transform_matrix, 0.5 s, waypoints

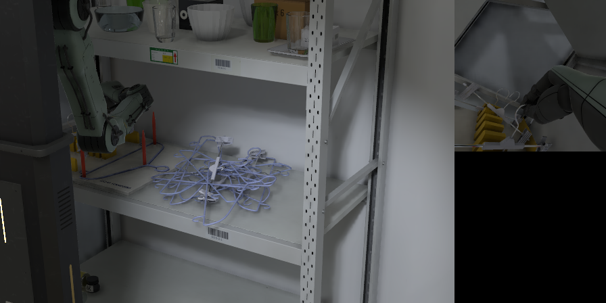R 673 337 181, 31 57 -76, 36 67 65, 0, tips 19 51 148, 32 58 150, 7 58 150, -14 51 69. Base. Camera -1274 -1101 901, 84 41 -35, 44 -90 -1
matrix: -0.879 0.363 0.311 0.673 0.478 0.672 0.566 0.337 -0.003 0.646 -0.763 0.181; gripper: 0.000; thumb: 0.019 0.051 0.148; index: 0.032 0.058 0.150; middle: 0.007 0.058 0.150; ring: -0.014 0.051 0.069
base: 0.000 0.000 0.000

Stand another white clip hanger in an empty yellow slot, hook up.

matrix: -0.896 0.343 0.282 0.673 0.444 0.687 0.575 0.336 0.004 0.640 -0.768 0.147; thumb: 0.021 0.066 0.143; index: 0.029 0.051 0.147; middle: 0.007 0.051 0.146; ring: -0.013 0.052 0.067
